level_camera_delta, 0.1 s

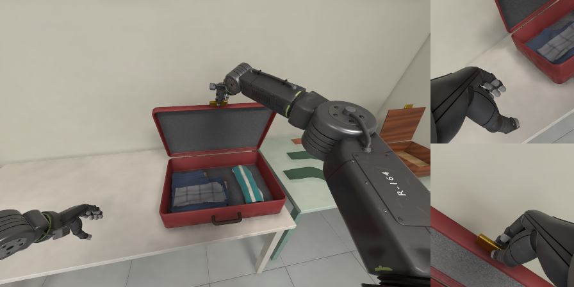R 13 228 643, -22 92 32, -13 -36 93, 3, tips 13 28 105, 18 43 106, 3 44 104, -10 43 101, -23 44 91. L -379 480 238, 17 98 2, 13 0 -99, 48, tips 13 -9 105, 18 -70 106, 4 -69 105, -11 -70 102, -23 -72 91. Base. Head -8 35. Camera 1481, 0 57 82, 100 0 0

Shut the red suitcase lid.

R499501503500500500497t502523491i499494498m500499499r501495497l500499500 L500500500500500500500t500500500i500500500m500500500r500500499l500500500 B500500500
